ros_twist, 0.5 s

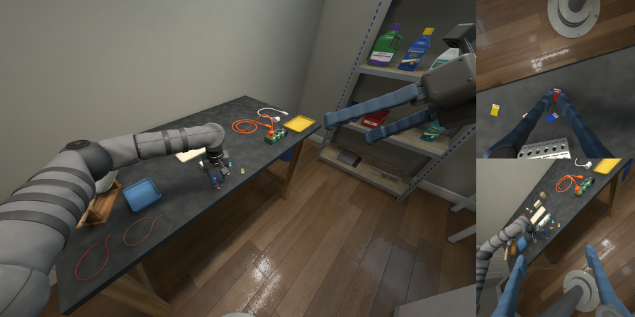R 420 -213 1255, 47 49 -73, 27 -87 -41, 124. L 582 121 874, 0 0 -100, -35 94 0, 7. Camera 104 5 1436, 76 5 -65, 6 -100 0

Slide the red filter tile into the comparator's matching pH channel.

right_twist: {linear: {x: 0.000, y: 0.000, z: 0.000}, angular: {x: 0.00, y: 0.00, z: 0.00}}
right_gripper: {position: 0.124}
left_twist: {linear: {x: 0.011, y: -0.090, z: -0.001}, angular: {x: 0.01, y: -0.01, z: 0.71}}
left_gripper: {position: 0.009}
